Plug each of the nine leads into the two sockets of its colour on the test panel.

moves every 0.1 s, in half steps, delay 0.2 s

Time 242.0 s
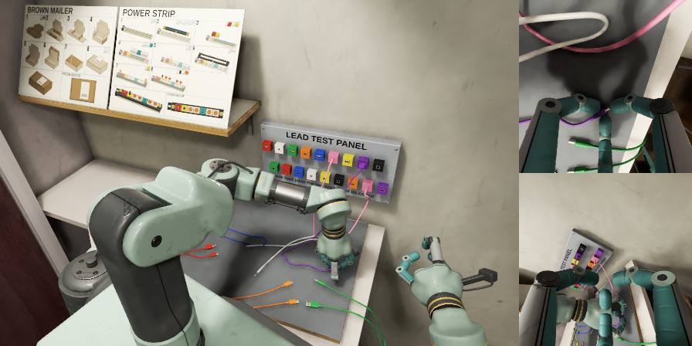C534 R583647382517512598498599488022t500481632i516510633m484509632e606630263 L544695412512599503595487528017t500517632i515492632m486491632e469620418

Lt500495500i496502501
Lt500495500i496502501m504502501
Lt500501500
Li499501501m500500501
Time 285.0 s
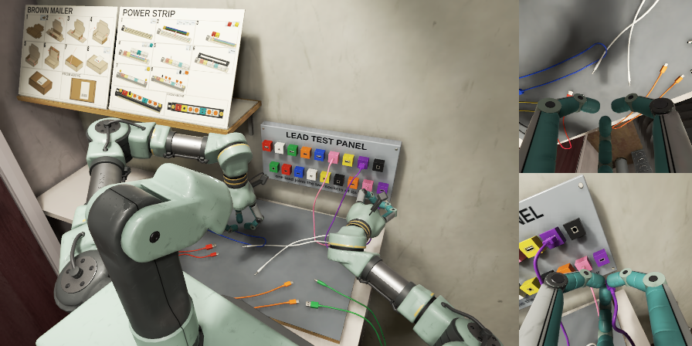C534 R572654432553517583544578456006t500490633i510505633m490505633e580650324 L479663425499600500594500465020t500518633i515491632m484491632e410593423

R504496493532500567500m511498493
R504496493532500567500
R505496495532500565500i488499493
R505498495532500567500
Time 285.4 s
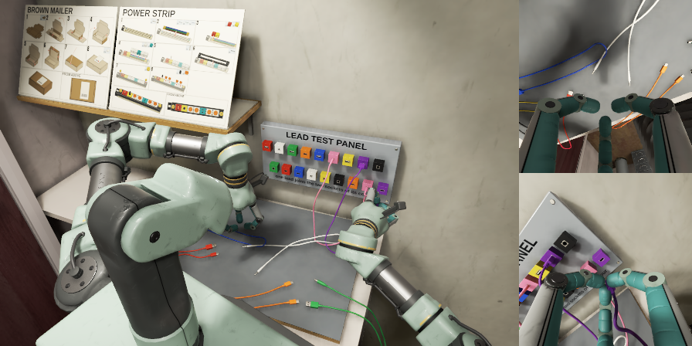C534 R573654431547521586516594469005t500490633i510505633m490505633e580655320 L479663425499600500594500465020t500518633i515491632m484491632e410593423

R505498495532500565500i488499493
R505498495532500567500i488499492m512498492
R505498497532500567500
R505498497532500567500i487499492
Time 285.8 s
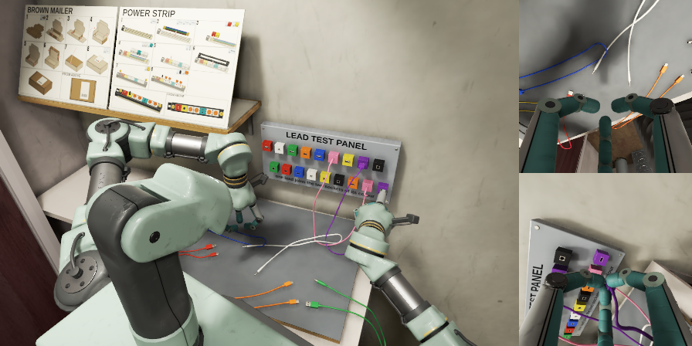C534 R573654431539521590480597486005t500490633i510505633m490505633e579660316 L479663425499600500594500465020t500518633i515491632m484491632e410593423

R506500499532500565500
R506502499532500565500
R508500502532500565500i487500491
R509500504532500567500m513497492
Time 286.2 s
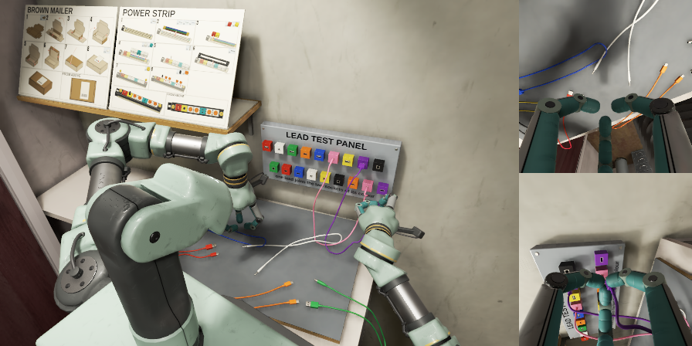C534 R574654431532519593446584501005t500490633i510504633m490505633e576666312 L479663425500600500594500465020t500518633i515491632m484491632e410593423

R509500506532500567500i486500491
R508502510532500565500m513497491
R509502512532500565500
R510502517533500563500
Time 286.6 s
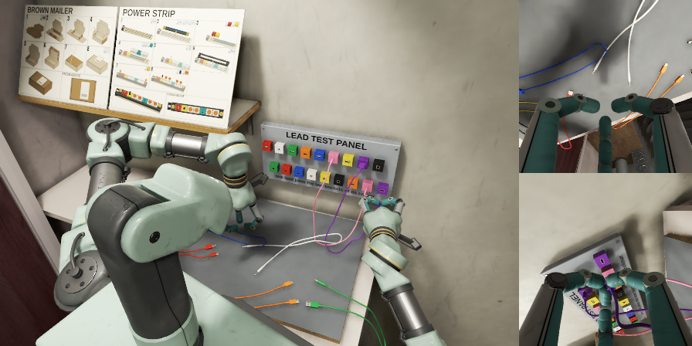C534 R575654432525512596417554515005t500490633i510504633m490505633e572672310 L479663425500600500594500465020t500518633i515491632m484491632e410593423

R512502519531500561500i486500490m514497491
R512502519525500551500i485500490
R511502515518500537500
R506500508511500523500m514497490
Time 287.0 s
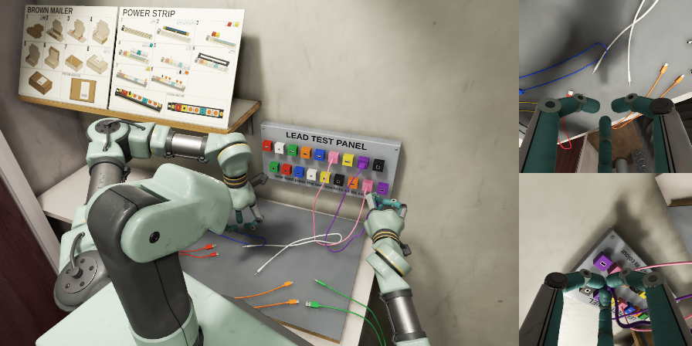C534 R576655435523505597405523521005t500490633i510504633m490505633e565677311 L479663425500600500594500465020t500518633i515491632m484491632e410593423

hold
hold
R500496498i484500489m515496490
hold
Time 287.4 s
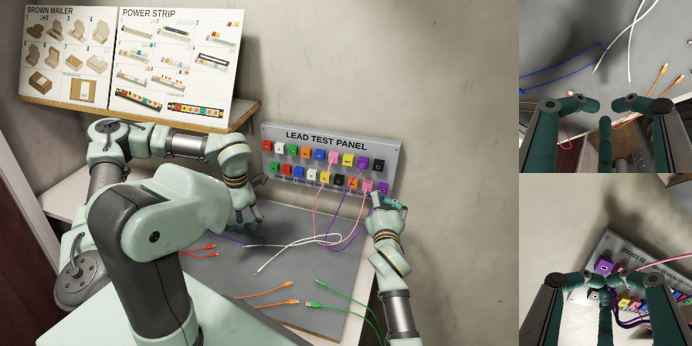C534 R578655437522500598402501522005t500490633i510504633m490505633e561679313 L479663425499600500594500465020t500518633i515491632m484491632e410593423

Ri484501489
hold
Rm515496489
R503496503499498504500i483501488
R506496510500498508500m516496489
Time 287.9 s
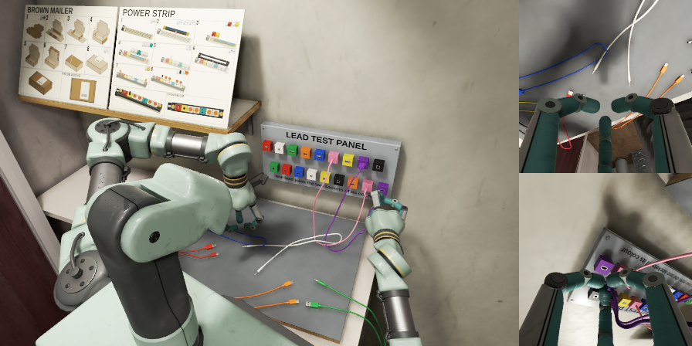C534 R578655437522499598402499522005t500490633i510504633m490505633e560679313 L479663425499600500594500465020t500518633i515491632m484491632e410593423

R512496519499496514500
R515496526500496516500
R515494526500496516500
R512496521m516496489
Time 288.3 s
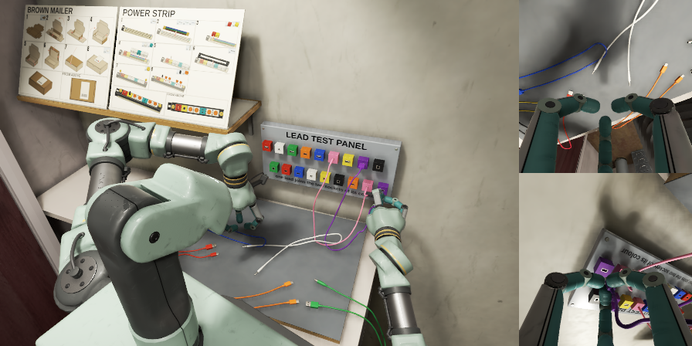C534 R579655440521501598402495521005t500490633i510504633m490505633e561677315 L479663425499600500594500465020t500518633i515491632m484491632e410593423

R509496514m517495488
R506498510i482501487
R506496508500500502500
R504496507
